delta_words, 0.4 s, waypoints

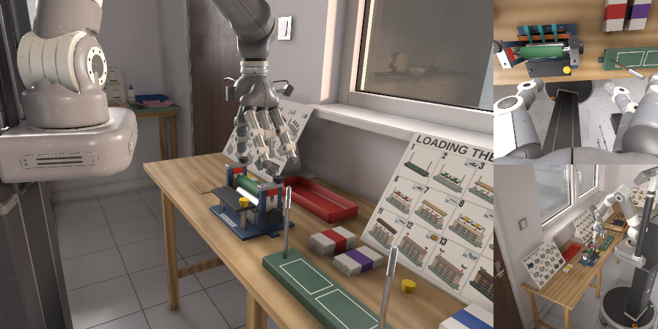R 20 237 796, 2 100 -2, 41 -3 -91, 113, tips 0 -73 176, 30 125 157, 0 63 178, -30 124 157. Base. Camera 463, 0 32 95, 100 -2 0

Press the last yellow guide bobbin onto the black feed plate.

R right 65 up 16 near 53 tipnear 1 cw 17 close 29t500512500m500481500r500500500 B500500500
